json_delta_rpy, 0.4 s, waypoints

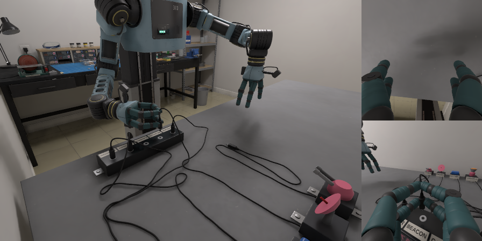R 354 -314 103, 94 33 -2, 33 -94 0, 0, tips 19 -6 128, 19 3 127, -19 11 129, -19 -10 129. L 497 61 97, 0 0 -100, 0 -100 0, 112, tips 19 66 131, 19 -66 131, -19 -66 131, -19 66 131. Base. Camera 742 -681 349, -57 70 -43, 77 63 1

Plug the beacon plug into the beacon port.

{"right": {"position": {"x": 0.6, "y": 0.5, "z": -2.3}, "rotation": {"roll": 0.0, "pitch": 0.3, "yaw": 0.1}, "thumb": {"thumb_x": -0.1, "thumb_y": 25.6, "thumb_z": -18.2}, "index": {"index_x": 0.0, "index_y": -34.7, "index_z": -31.8}, "middle": {"middle_x": 0.0, "middle_y": -43.4, "middle_z": -37.4}, "ring": {"ring_x": 0.0, "ring_y": 42.8, "ring_z": -37.5}}, "left": {"position": {"x": -0.2, "y": 0.2, "z": 0.0}}, "base": {"forward": -0.1, "left": -0.1, "turn_left": 0.0}}
